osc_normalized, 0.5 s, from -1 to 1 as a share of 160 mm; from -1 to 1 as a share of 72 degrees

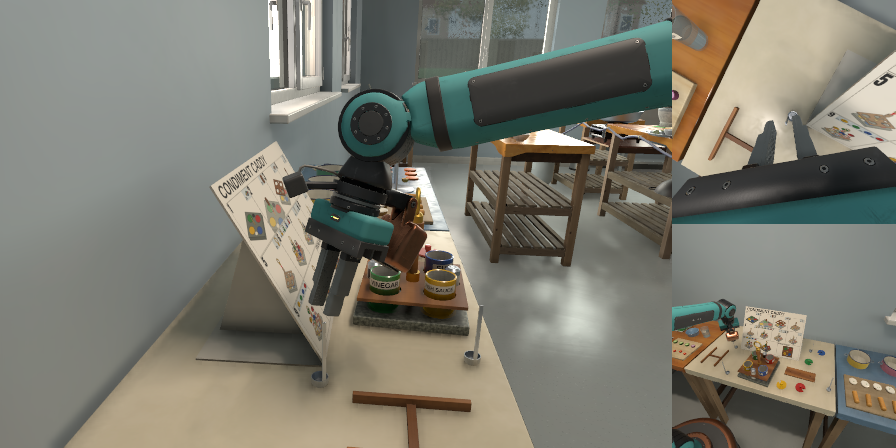R 627 54 131, 23 25 -94, 74 -67 0, 24. Camera 503 576 408, 20 -93 -31, -98 -21 1

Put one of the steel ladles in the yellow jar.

[0.004, -0.009, -0.093, 0.000, 0.001, 0.014, 0.57]
